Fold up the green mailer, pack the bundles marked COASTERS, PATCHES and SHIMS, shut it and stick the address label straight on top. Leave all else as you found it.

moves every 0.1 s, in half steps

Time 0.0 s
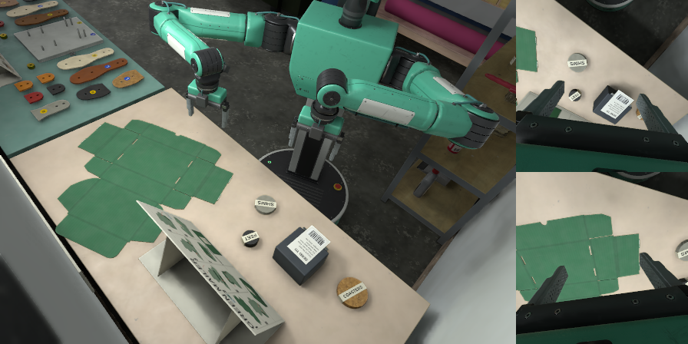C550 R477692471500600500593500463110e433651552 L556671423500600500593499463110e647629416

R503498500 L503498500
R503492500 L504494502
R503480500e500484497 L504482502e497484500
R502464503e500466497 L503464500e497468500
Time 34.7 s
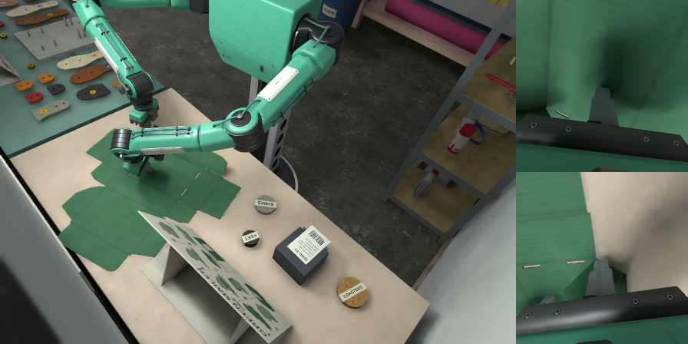C550 R420732489499600500539500592000e366639555 L427741453515593532465536414000e508662431

R445504449499520498500
R429506439499528498500e503498488
R428508440500530500540
R433512443500530500540
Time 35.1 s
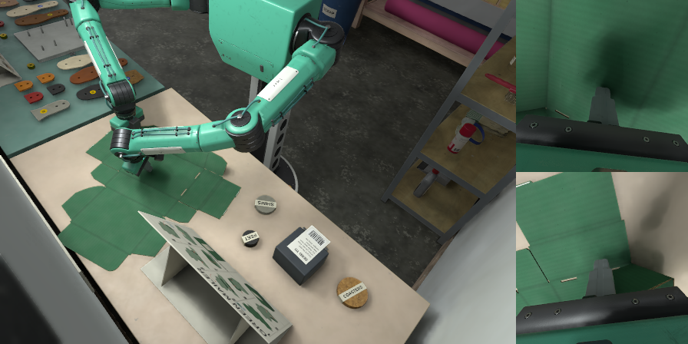C550 R406734477500600500555500583000e367639552 L427741454514593533464536414000e507662431

R439520448498530501540 L500504510
R451526460498528501540 L514472502501500502500
R468530472498526501530 L529436495498498501500
R487532487498520501500e508516478 L542428492492490503500e545450454
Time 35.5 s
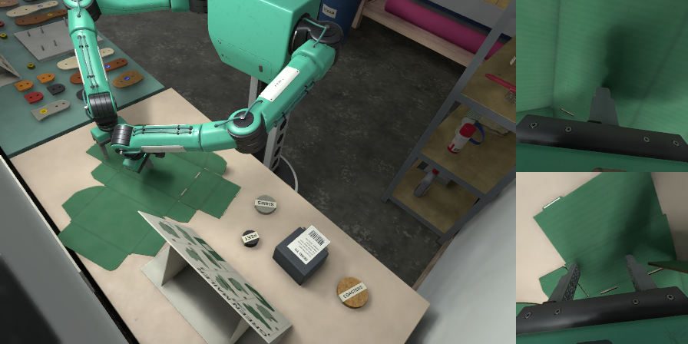C550 R394740468501600500572499570070e368643548 L429735453514594532465535413000e511659427

R499532496500514503500 L548442500485480504500
R503520500501508502500 L551462506481474502500
L549474510480472503500
L546478510480472503500
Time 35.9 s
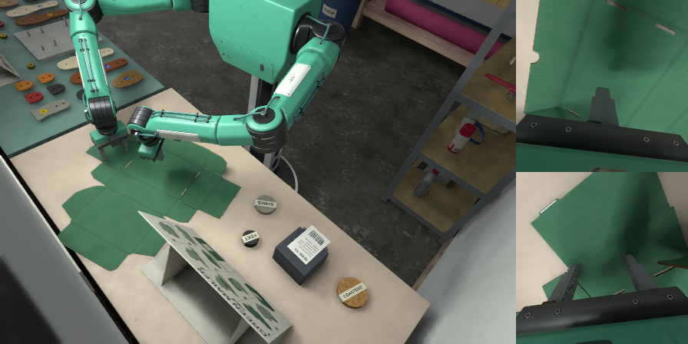C550 R394742468500600500576500565070e369644546 L438726454508597523478524406000e522649419

L549476510478470502500
L552478515478468502500
L553478519481470502500
L557482527486468501500e526470487
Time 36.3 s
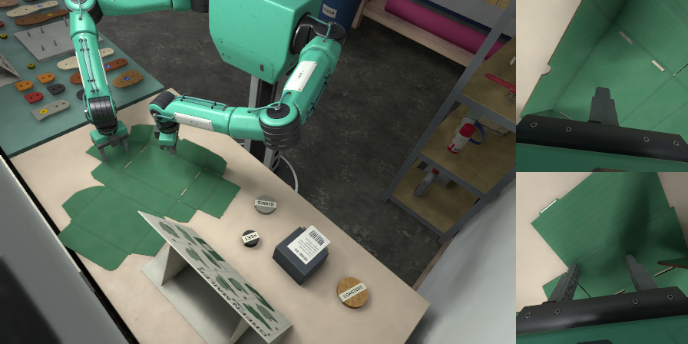C550 R394742468499600500576500565070e369644546 L450720458501600506502506400000e529641414

L561486536490466500500e523476490
L566488545492466499500e521484491
L571492551494464499500e519492492
L572494560497464500500e515494493
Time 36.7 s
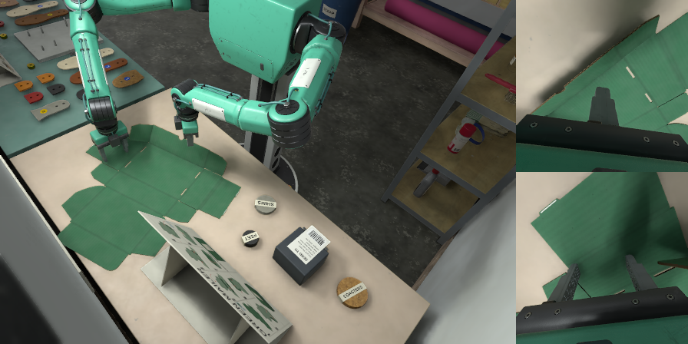C550 R394742468499600500576500565070e369644546 L464718468499600500528500404000e534637413

L575498563499464498500
L568506558500466500500
L559524550502470499500
L542556534502482499500
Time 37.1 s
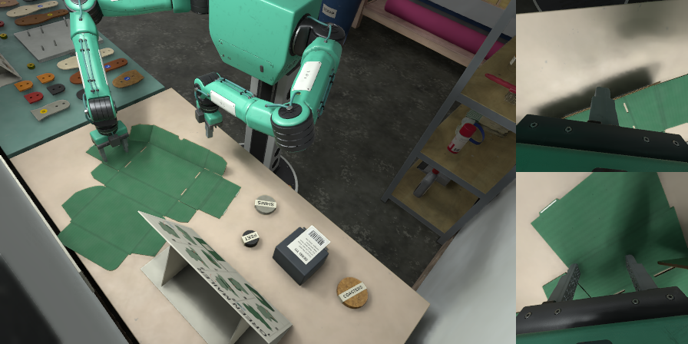C550 R394742468499600500576500565070e369644546 L479720480500600500551500414000e536640412

L523576520
L510554510500498500500
hold
hold
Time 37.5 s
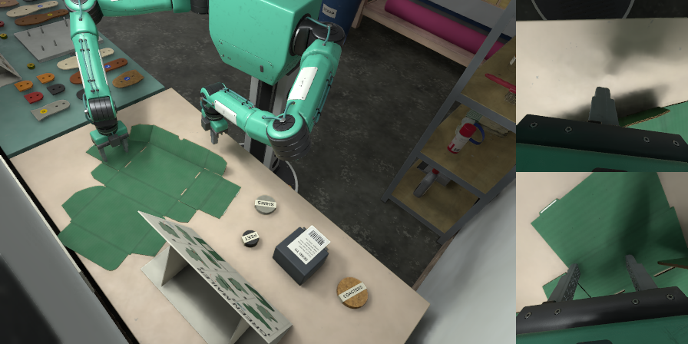C550 R394742468499600500576500565070e369644546 L482731483500600500554500416000e535648413

L500500497
hold
hold
L499500498
hold
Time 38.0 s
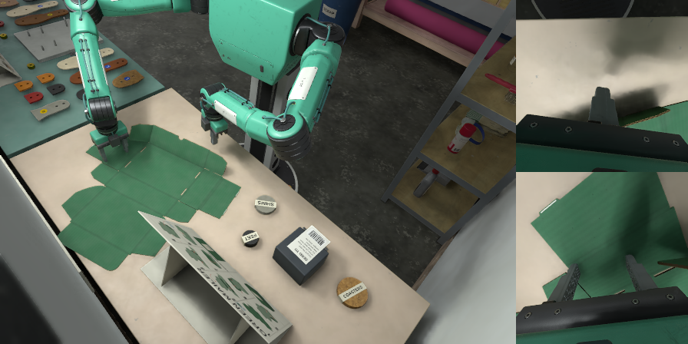C550 R394742468499600500576500565070e369644546 L482731483500600500554500416000e535648413

L499500498
hold
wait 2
L518504461
L534506423500498500500
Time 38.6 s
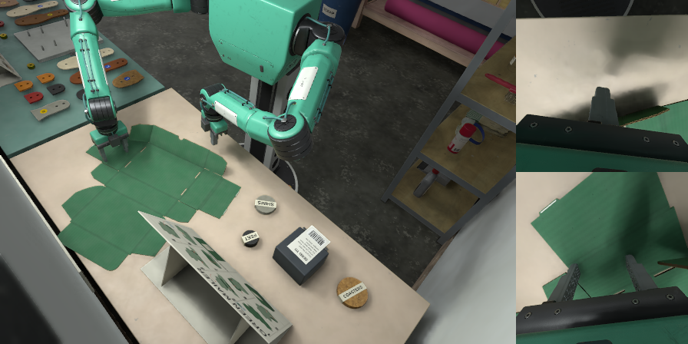C550 R394742468499600500576500565070e369644546 L482731482500600500554500416000e538648412

L543506408
L538504412502496499500
L514502420500490500500e561480490
L487502429500482500500
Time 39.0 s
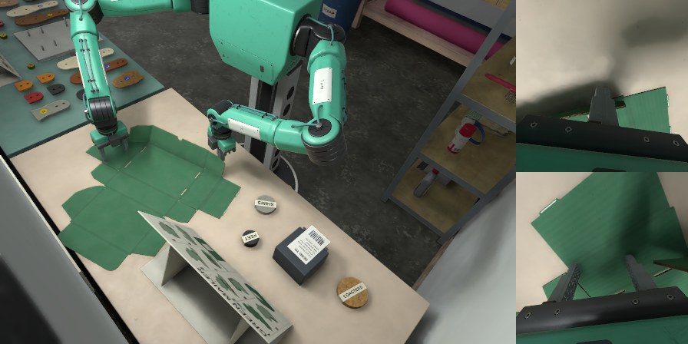C550 R394742468499600500576500565070e369644546 L489732461500600500557500418000e557644408

L466502440500478500500
L457506448499476498500
L445506462500476500500
L437504475500474500500e452506507
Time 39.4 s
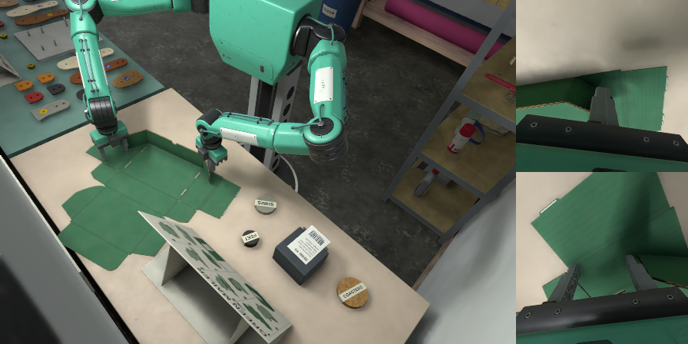C550 R394742468499600500576500565070e369644546 L480732450500600500571500429000e555644408

L437500494500474500500
L427500504498474501500
L425502521500478503500
R504520499499500498500 L444508539499478498500
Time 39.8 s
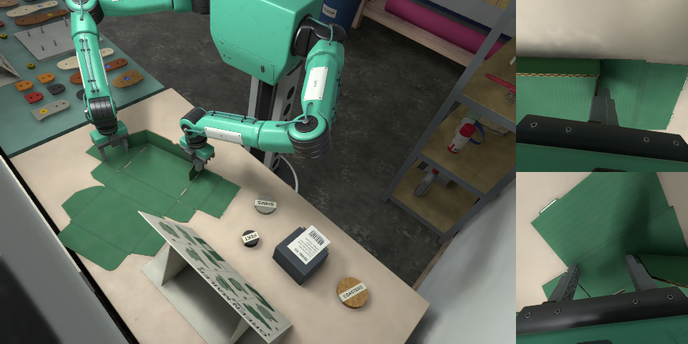C550 R394742467499600501576500565070e369645546 L471731450501600500581499442000e545645410

R506520501 L457508549500478500500
L477506548500480500500
L502506516498488501500e490500503
L522506480
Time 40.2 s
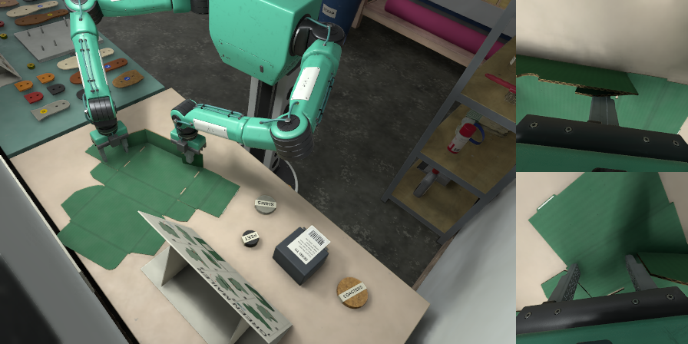C550 R394742467500600500576500565069e369645546 L463731458500600500589500454000e537647412

L538506460500498500500
L548508460
L551508465
R503512500 L552508469
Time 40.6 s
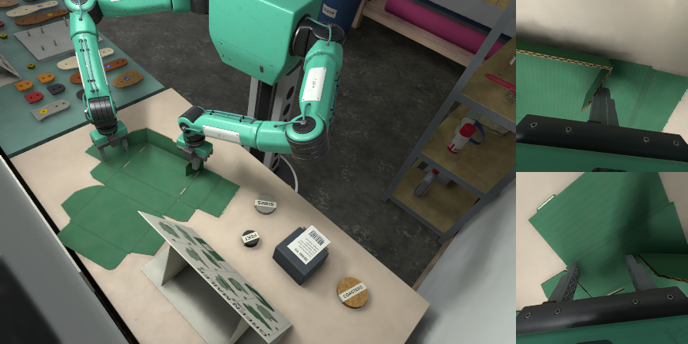C550 R394742467500600500576500565069e369645547 L470731450499600500590501456000e547646409

R495482491 L554508475
R489450483500502500470 L555504480
R487446490500512500500 L554502478e551488493
R489466506500524497500 L550498476500502500540e548486496
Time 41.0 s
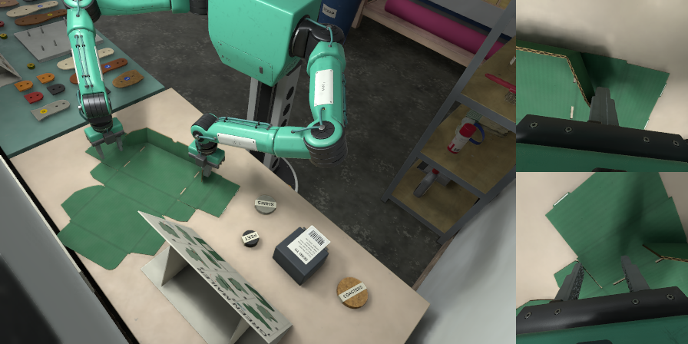C550 R392736465500600500577500564057e368642547 L479732445499600500590501456000e559644407

R487486515500530497500 L545498473
R486498521500534497500 L539502469501500502500
R486502524500536497500 L534506463501500504500
R487502523500534497500e495498519 L532506460502500506500
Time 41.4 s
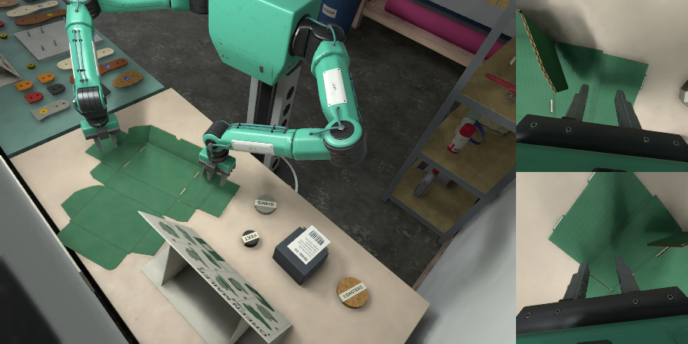C550 R389733468502600500590498544039e367641552 L487732438498600501589502455040e571643407

R487500523499534498500 L531506458504500505500
R488500524499536498500 L531506458504500505500
R487502525500536497500 L529508459502500506500
R487502523500534497500 L529508462502500506500e538496506
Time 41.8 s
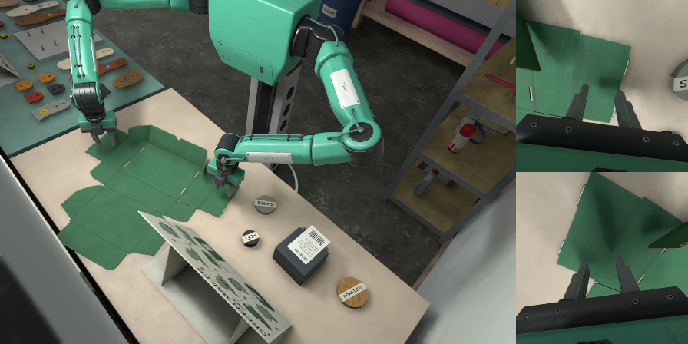C550 R385734474504600499599496515039e366641558 L495734428494600503589507455040e582644408

R487502523502534499500 L517504476e518498504
R487502523502534499500 Le503500500
R486502524500534497500
R487500523500534497500
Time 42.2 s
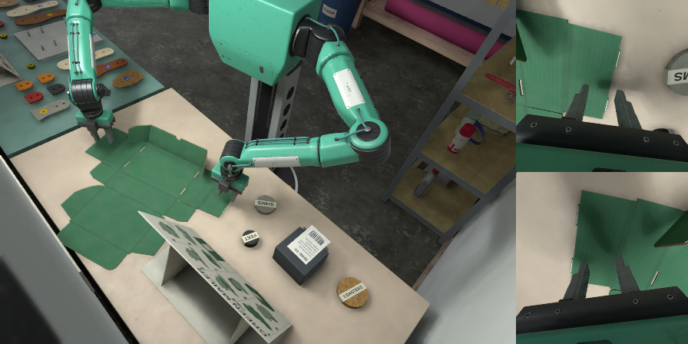C550 R382734478506600498599494489039e365642564 L497734424492600504589509455040e585643408

R488500524500536497500
R488502524500536497500e498496520
R487502523500534497500e498496520
R489500521500532497500
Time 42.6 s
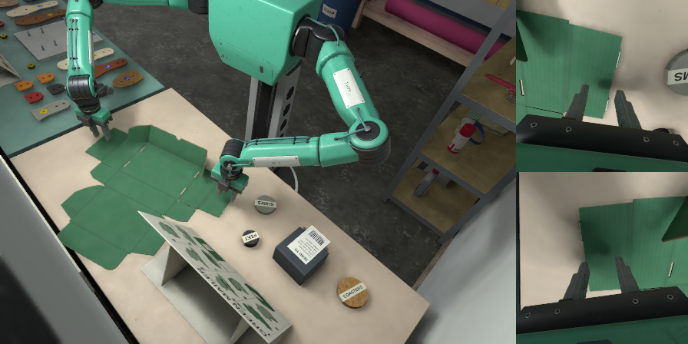C550 R379735483507600497593492464039e364641569 L497734424492600504589509455040e585643408

R493500513499520498500
R499498506500506500500
L503500500
hold
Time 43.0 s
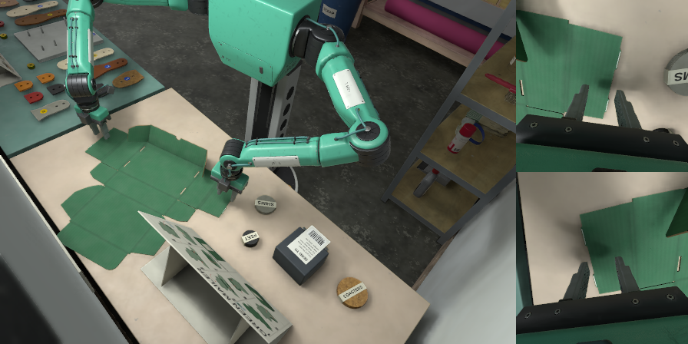C550 R378735485508600496589491455039e364641572 L497734424492600504589509455040e585643408

hold
hold
R501498502 L501498504
R500498503 L502498506
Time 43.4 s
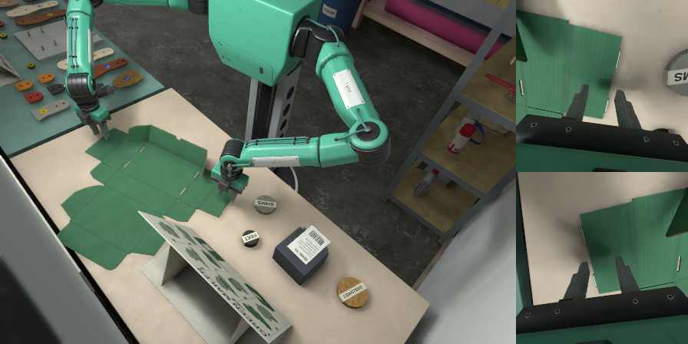C550 R378735485508600496589491455039e364641572 L497734425492600504589509455040e585644408

hold
hold
hold
R500524503 L501522502
R497544502 L501544504499500498500
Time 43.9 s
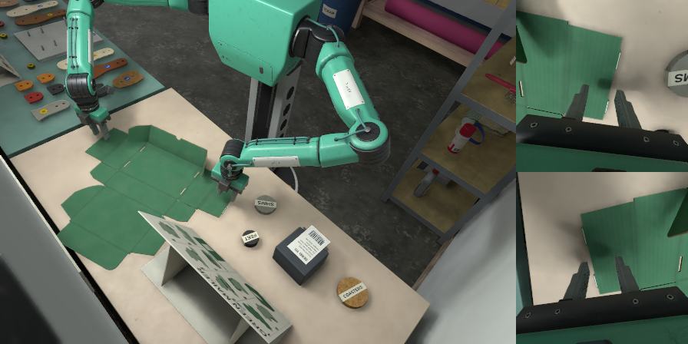C550 R378737485508600496589491455039e364642571 L497736425492600504589509455040e585645408

R500540500 L498540507
R506522498 L495522507
R515508496 L491508507501500502500e483500498
R521506494 L485506510502500503500e483500498
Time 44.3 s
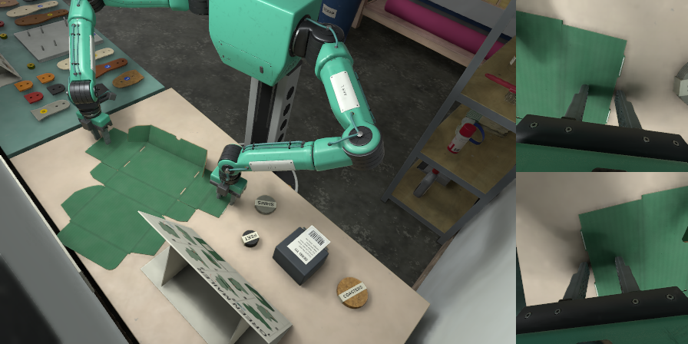C550 R378742485507600496589492455040e364644569 L496741426493600503589508455040e582647408

R518504494499498496500 L485502510e492506499
R513500497 L486500508e494506499
R511500507498500494500 L483498514502502506500
R508500519498502494500 L478498520
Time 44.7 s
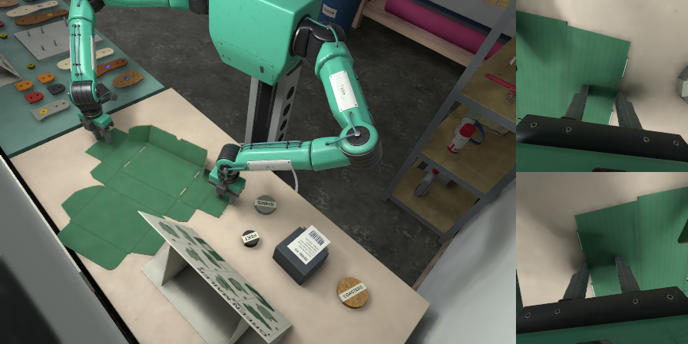C550 R379742485507600496589492455040e364644569 L495742426494600503589507456041e580647408

R501500540499504496500 L469498532502506506500
R496500554499506496500 L462498542504508505500
R496500559498506497500 L459498545504508505500
R497500558499506496500 L459498545504506505500
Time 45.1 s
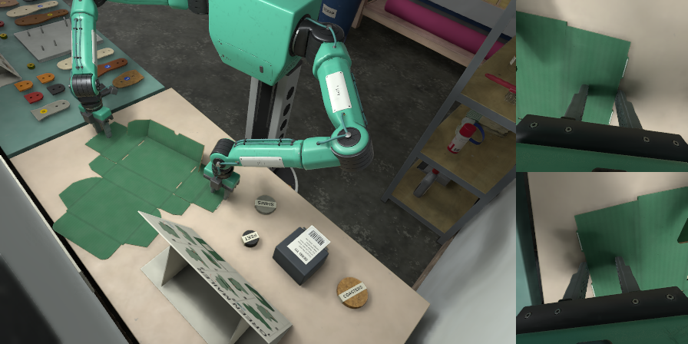C550 R376742495506600496587492452041e364643580 L490742432494600503587507452041e574648408

R502500544499504496500 L467498536502506506500
R507500528499504496500 L474498525
R510500513 L482498516
hold
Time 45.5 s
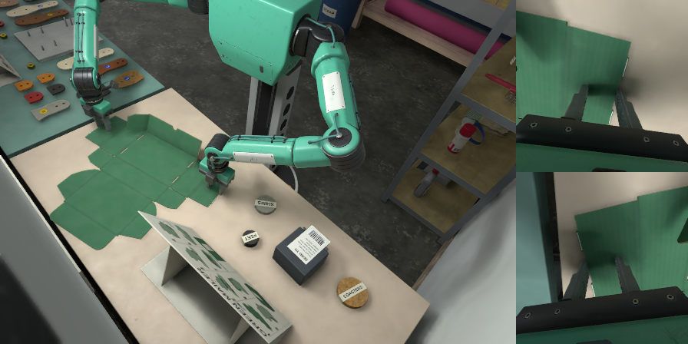C550 R374742502506600496586492449040e365643587 L486742436494600503586507450041e570649408

hold
R515500496 L490498510505500506500
R517500492498498494500
R517494492 L490492510
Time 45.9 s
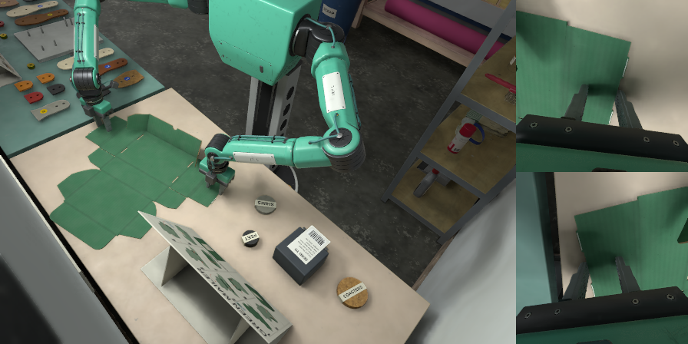C550 R374742502506600496586492449041e365643587 L486742436494600504586507450041e570649408

R518486494 L490484510e499490498
R519478492497500492500 L487476510503500508500
R521474491 L484474512
R524472489 L483472514505502509500
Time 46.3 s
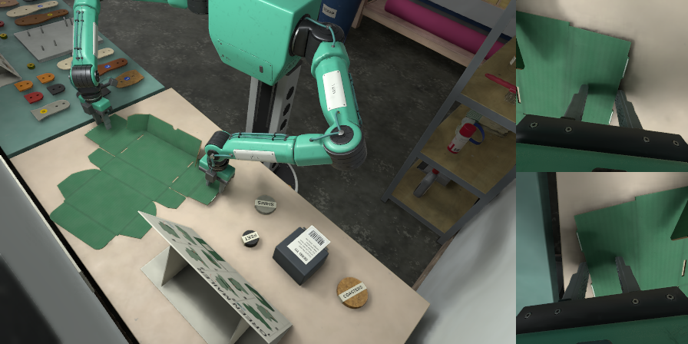C550 R374739502507600495585491449041e365642588 L486739436493600504586508450042e571647407

R526474487 L481472515
R524482489 L483480514
hold
hold
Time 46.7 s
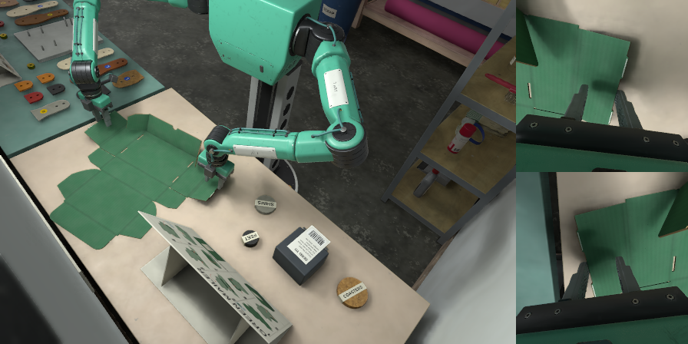C550 R375734502507600496586492449041e365641589 L485734437492600504586509449041e571645407

L487502510
L487502510505500506500
R523498490495498491500e499496488 L486496511
R526490487e499494496 L483490514505500509500
R529484485494498492500e499496496 L477484516506500511500
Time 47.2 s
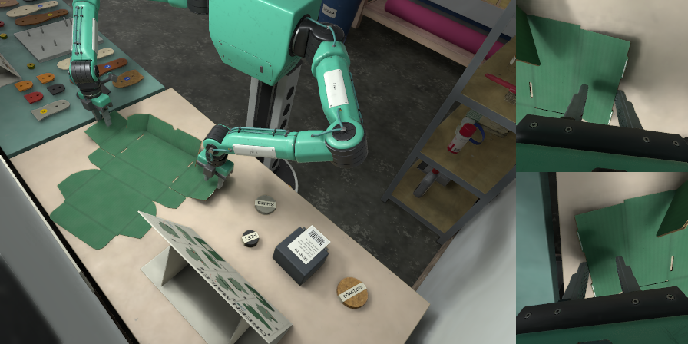C550 R376733501508600496586491449041e365640588 L485733437492600505586509450042e571645407

R533484484494498489500e499498496 L474482518506500511500
R536484482493498488500 L470482521507500512500
R532484483492500486500 L468482520508502514500
R529480485492500486500 L469480522508502514500
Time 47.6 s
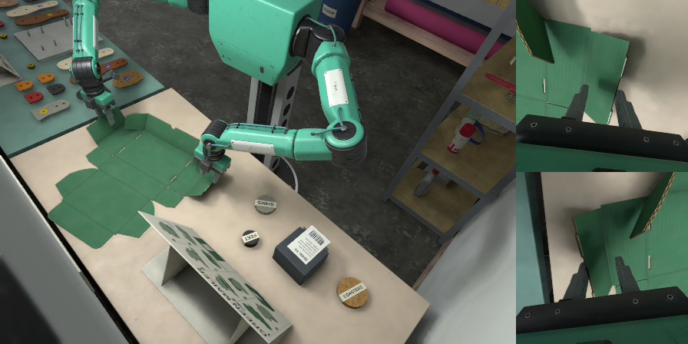C550 R381729498513599492585485450040e365639588 L480729440488599507585514450040e570644407

R529478488493500488500 L472478522508500514500
R521486494 L481486515
L493496508502500506500
R504498499 L498500504
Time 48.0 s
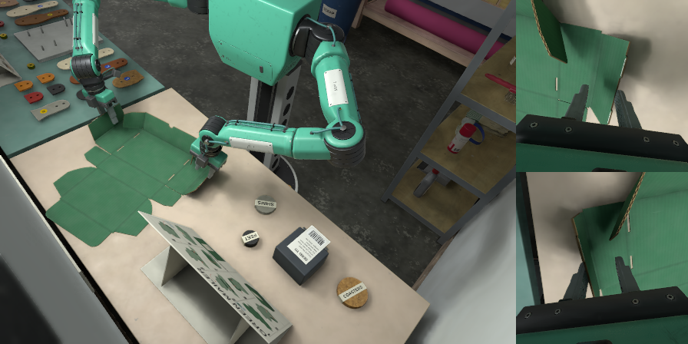C550 R385726496518598489584479450040e365639589 L476726442483598510584520450040e569644407

hold
hold
hold
R501504502502500506494 L491500507
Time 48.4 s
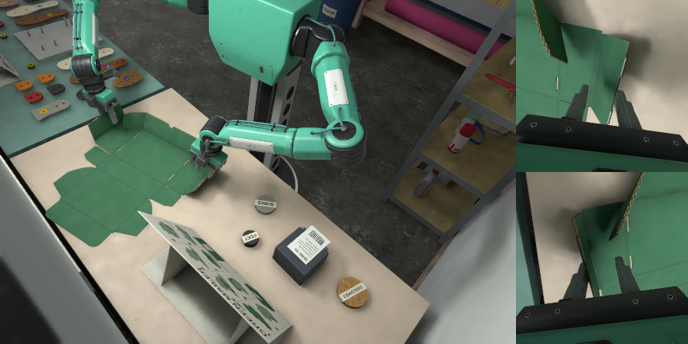C550 R385726496518598490584479450040e365639589 L476726442482598510584521450040e570644407

R498510504506500511482 L484500512
R495514504508500514500 L477498516502500503500
R494516505510500515487 L472498519505500506500e476504501
R492514506510500515500 L467500523506500508500
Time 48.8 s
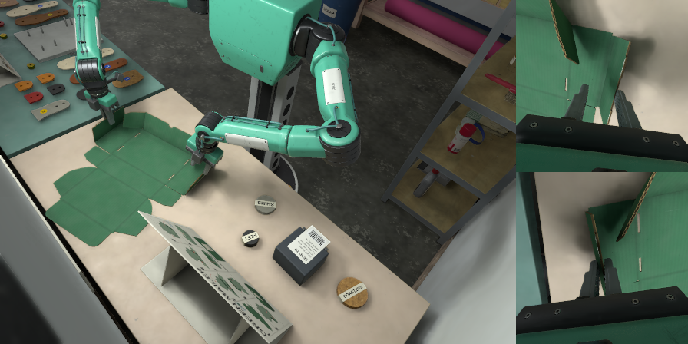C550 R383729497507600496586492449008e364639585 L472723445481597511584522451040e566643407

R492514506510500515495 L464504523506500511500
R495510504506500511492 L463508524507500512500
R506506498502498506500 L466514524507502512500
L467520523509502511500
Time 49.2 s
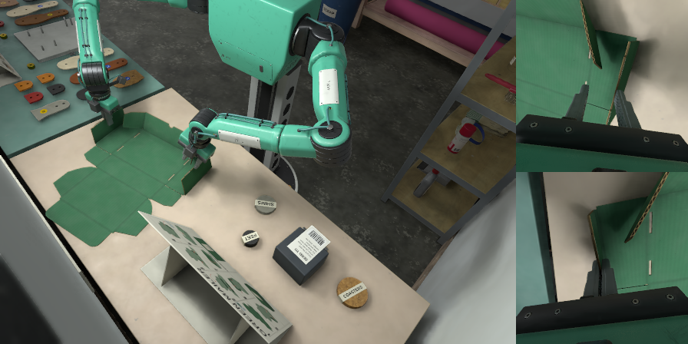C550 R382731498500600500586501449002e364639581 L463722450474595515582530451039e561645407

R504502499 L467524523507500509500
L470530521506500508500e477530506
L472534519507500509500e479528506
L475528517505500509500
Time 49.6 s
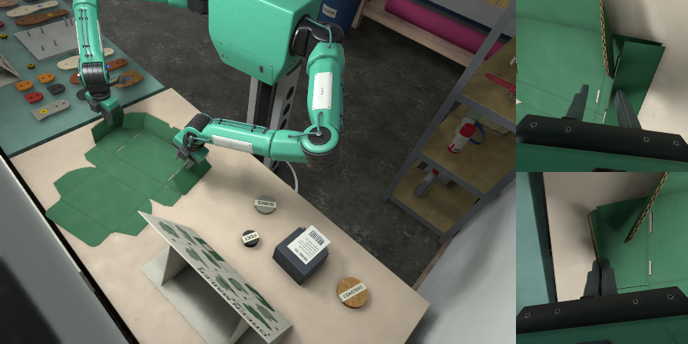C550 R382731498500600500586501449002e364639581 L456728454468593519580537453040e556651408

L484528512503500508500
L492526506503500508500
L500524503505500506500
L504520499502500503500
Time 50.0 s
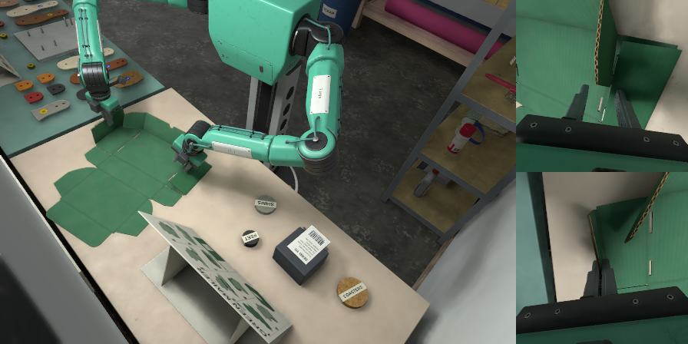C550 R382731498500600500586500449002e364639581 L455733455464591521578541454040e556656409

R504502499500500500500 L508512497498500497500
L517492492492500486500
L525472486486500475494
L535468480482500471500
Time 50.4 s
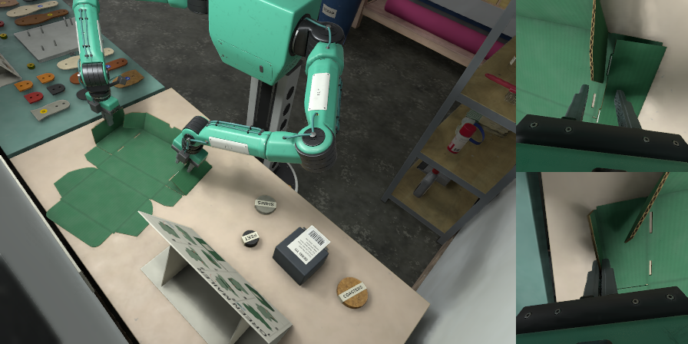C550 R382731498500600500586500449002e364639581 L458731453476596514582528451040e553653409

L546476474480500468500e470450498
L557490468480500465500e476456498
L560500466481500466500e480466500
L549504475488500479500
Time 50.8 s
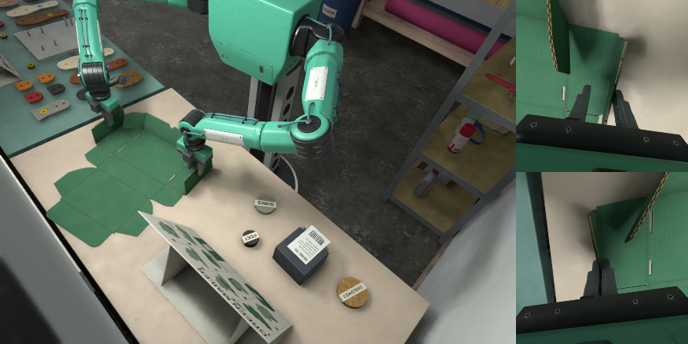C550 R382731498500600500586500449002e364639581 L469730446499600501586501449034e549643409

L527500486495500494486
L513500495
hold
hold
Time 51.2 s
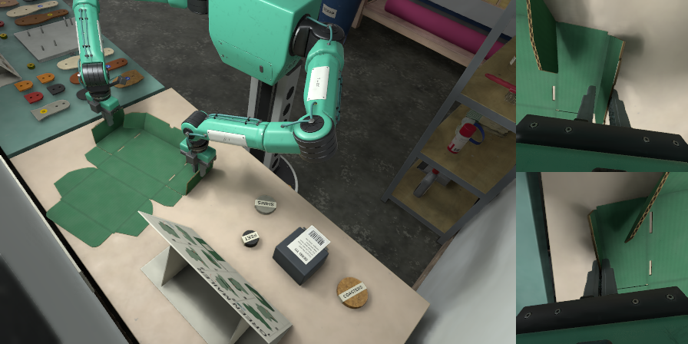C550 R382731498500600500586500449002e364639581 L472730445500600500586500449020e551643408

L501498502500500500480
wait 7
L502498499
hold
hold
